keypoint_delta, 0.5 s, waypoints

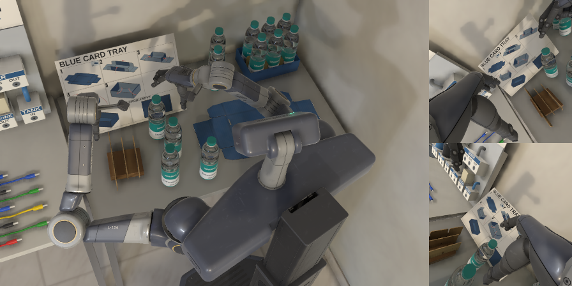R -53 1333 1043, -26 97 3, -79 -23 57, 96, tips 15 -12 123, 23 106 124, 6 106 125, -10 40 66, -22 39 60. L -263 1282 897, 0 100 0, 19 0 -98, 96, tips 15 12 123, 21 -106 124, 4 -106 125, -13 -107 122, -28 -104 102. Base. Camera 1635, 6 84 54, 100 -7 0

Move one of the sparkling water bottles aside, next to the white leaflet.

R474509457531491485535523498t500500500i499500500r500500500l500500500 L500501500 B500500500
